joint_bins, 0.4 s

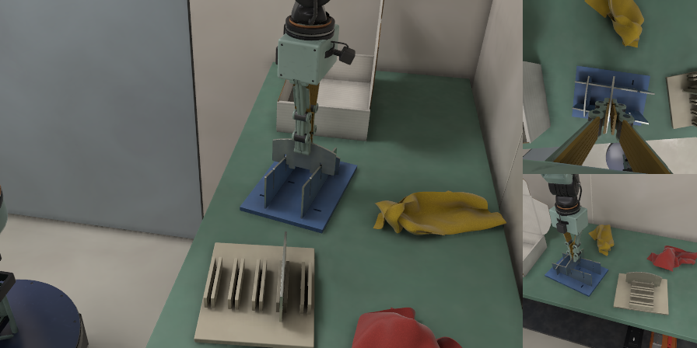R joints -9 45 98 0 37 22, 833 130 118, 0 0 -100, -22 -98 0, 3. Torso joints 162. Camera 937 -884 743, -15 81 -57, 98 19 1

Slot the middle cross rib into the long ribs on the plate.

128 135 129 128 121 128 0 128
